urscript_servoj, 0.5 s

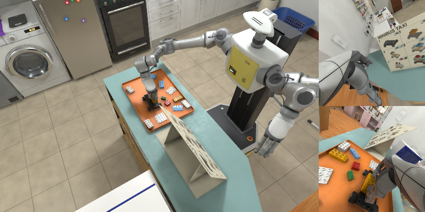R joints 56 50 -34 98 97 -81 -34, 649 -173 62, 0 3 -100, 7 100 3, 18, tips 16 27 121, 17 76 122, 7 47 77, -11 44 69. L joints 53 131 -32 139 97 -67 67, 425 460 289, 0 0 -100, -91 -42 0, 104, tips 9 10 133, 25 -112 135, 6 -113 135, -11 -113 131. Torso joints 606. Base. Camera 977 633 1089, -25 -55 -79, -88 47 -5
servoj([0.9801, 0.8680, -0.5934, 1.7157, 1.7007, -1.4196, -0.5924]) # right
rq_move(211) # right
set_thumb([0.016, 0.027, 0.121]) # right
set_index([0.017, 0.076, 0.122]) # right
set_middle([0.007, 0.047, 0.077]) # right
set_ring([-0.011, 0.044, 0.069]) # right
servoj([0.9182, 2.2801, -0.5501, 2.4187, 1.6992, -1.1675, 1.1699]) # left
rq_move(0) # left
set_thumb([0.009, 0.010, 0.133]) # left
set_index([0.025, -0.112, 0.135]) # left
set_middle([0.006, -0.113, 0.135]) # left
set_ring([-0.011, -0.113, 0.131]) # left
set_torso([0.606])
set_base([0.000, 0.000, 0.0000])

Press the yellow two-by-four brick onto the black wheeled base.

servoj([0.9763, 0.8690, -0.5932, 1.7197, 1.6989, -1.4170, -0.5924]) # right
rq_move(194) # right
set_thumb([0.015, 0.021, 0.123]) # right
set_index([0.017, 0.078, 0.124]) # right
set_middle([0.007, 0.047, 0.080]) # right
set_ring([-0.011, 0.044, 0.071]) # right
servoj([0.9210, 2.2837, -0.5502, 2.4194, 1.7020, -1.1672, 1.1686]) # left
set_base([0.000, 0.000, -0.0003])
